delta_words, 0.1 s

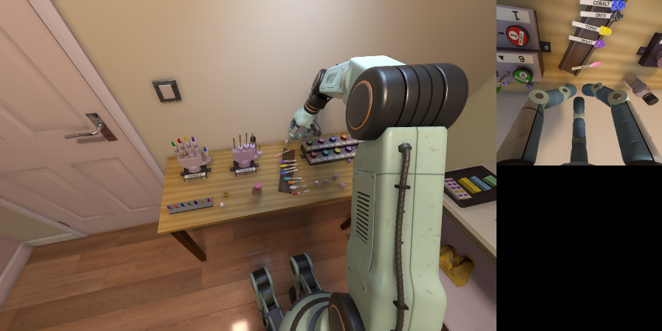R 203 498 577, -20 97 12, -96 -22 20, 11, tips 0 -13 146, 12 6 147, -12 6 146. Base. Camera 1301, 0 77 63, 100 0 0

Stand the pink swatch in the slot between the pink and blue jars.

R left 23 down 11 away 6 tipnear 3 ccw 10 tipright 14 close 1m500500500 B500500500
